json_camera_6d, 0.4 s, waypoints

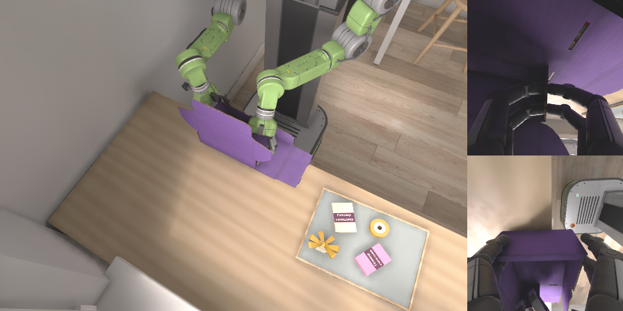R -71 -143 1185, 23 52 83, 52 -78 35, 116, tips 19 -66 147, 18 65 147, -18 64 147, -18 -71 144. L 79 2 1124, -13 86 50, 97 21 -12, 0, tips 18 9 129, 18 -6 129, -18 -6 130, -18 9 130. Base. Camera 1055, -6 -43 -90
{"right": {"position": [-0.071, -0.143, 1.185], "rotation": [-0.827, -0.347, 0.442, 0.515, -0.783, 0.348], "gripper": 0.116, "thumb": [0.019, -0.066, 0.147], "index": [0.018, 0.065, 0.147], "middle": [-0.018, 0.064, 0.147], "ring": [-0.018, -0.071, 0.144]}, "left": {"position": [0.079, 0.002, 1.124], "rotation": [0.210, -0.465, 0.860, 0.969, 0.214, -0.121], "gripper": 0.000, "thumb": [0.018, 0.009, 0.129], "index": [0.018, -0.006, 0.129], "middle": [-0.018, -0.006, 0.130], "ring": [-0.018, 0.009, 0.130]}, "base": [0.000, 0.000, 0.000]}

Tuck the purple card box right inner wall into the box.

{"right": {"position": [-0.072, -0.142, 1.199], "rotation": [-0.856, -0.466, 0.226, 0.516, -0.799, 0.309], "gripper": 0.116, "thumb": [0.019, -0.066, 0.147], "index": [0.018, 0.065, 0.147], "middle": [-0.018, 0.065, 0.147], "ring": [-0.018, -0.056, 0.149]}, "left": {"position": [0.083, 0.006, 1.138], "rotation": [0.219, -0.468, 0.856, 0.968, 0.212, -0.132], "gripper": 0.000, "thumb": [0.018, -0.006, 0.119], "index": [0.018, 0.017, 0.112], "middle": [-0.018, 0.016, 0.113], "ring": [-0.018, -0.015, 0.113]}, "base": [0.000, 0.000, -0.001]}
